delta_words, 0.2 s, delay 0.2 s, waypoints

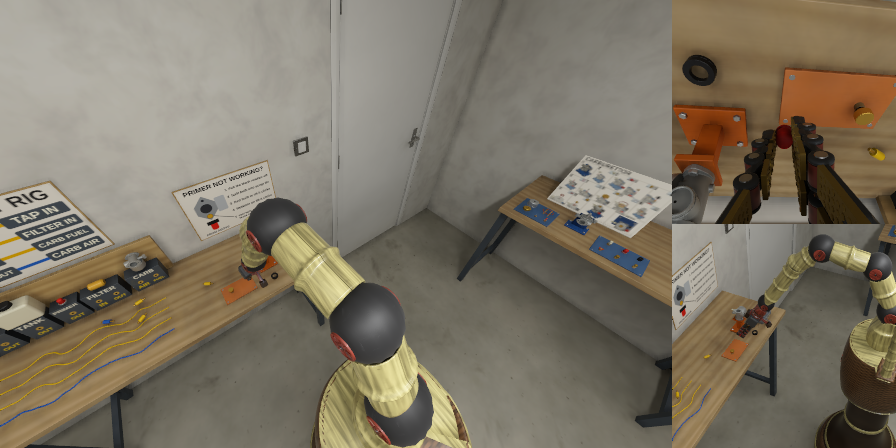R -373 902 580, -35 86 36, -71 0 -70, 15. Base. Camera 1840, 0 71 70, 100 0 0

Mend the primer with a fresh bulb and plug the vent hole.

R right 34 up 12 away 1 tipaway 13 cw 2 tipleft 13 close 6 B500499500
